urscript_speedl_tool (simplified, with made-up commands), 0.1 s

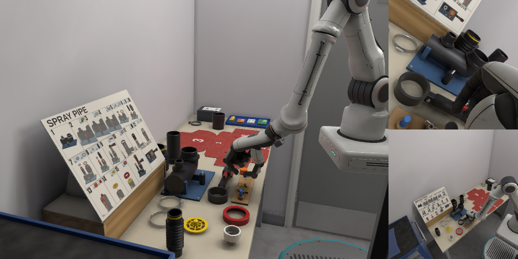R 177 523 1022, -11 99 5, -89 -12 43, 5, tips 25 46 154, 25 84 156, 9 62 105, -14 57 94, -30 56 84. Base. Camera 586, 0 32 95, 100 -1 0

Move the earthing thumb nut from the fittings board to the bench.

speedl(in_tool([0.000, 0.000, 0.000, 0.00, 0.00, 0.00]), a=5)
rq_move(255)
set_thumb([0.008, 0.083, -0.037])
set_index([0.014, -0.074, -0.042])
set_middle([0.000, 0.000, -0.033])
set_ring([0.010, -0.003, -0.028])
set_little([-0.006, 0.001, -0.035])
set_base([0.000, 0.000, 0.00])
